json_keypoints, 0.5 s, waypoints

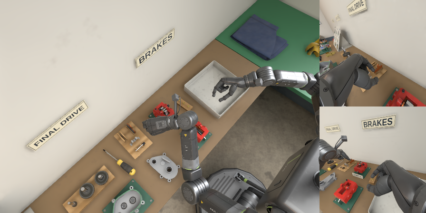R 475 -149 995, 6 70 -71, 98 9 18, 11, tips 15 28 124, 15 65 125, 6 44 75, -10 40 66, -22 39 60. L 640 152 945, 52 -5 -85, -42 -88 -21, 10, tips 15 -29 124, 15 -64 125, 7 -44 74, -10 -40 66, -21 -39 60. Base. Camera 310 411 1904, 32 -33 -89, -73 -69 -1
{"right": {"points": [467.1, -233.5, 1080.1, 459.2, -150.4, 992.5, 489.9, -147.5, 998.1], "thumb": [15.2, 28.0, 124.5], "index": [15.2, 65.1, 125.3], "middle": [6.1, 43.5, 74.7], "ring": [-10.1, 39.9, 66.4], "little": [-21.6, 39.1, 60.0]}, "left": {"points": [577.4, 158.0, 1046.7, 633.8, 139.1, 941.4, 646.3, 165.3, 947.6], "thumb": [15.0, -29.4, 124.1], "index": [15.5, -64.3, 125.2], "middle": [6.6, -43.9, 74.4], "ring": [-10.1, -39.8, 65.7], "little": [-21.0, -38.8, 59.7]}, "base": [0.0, 0.0, 0.000]}

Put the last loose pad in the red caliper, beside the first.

{"right": {"points": [467.2, -233.3, 1080.2, 459.3, -150.2, 992.5, 490.0, -147.3, 998.1], "thumb": [15.3, 28.0, 124.5], "index": [14.6, 65.5, 125.4], "middle": [6.0, 43.4, 74.8], "ring": [-10.1, 39.9, 66.6], "little": [-20.8, 39.4, 59.4]}, "left": {"points": [635.1, 209.8, 1020.3, 698.3, 186.8, 919.8, 697.1, 215.9, 916.6], "thumb": [15.2, -29.3, 123.8], "index": [15.4, -64.4, 125.1], "middle": [6.6, -43.9, 74.5], "ring": [-10.1, -39.9, 65.7], "little": [-20.7, -38.7, 59.7]}, "base": [0.1, 0.1, 0.000]}
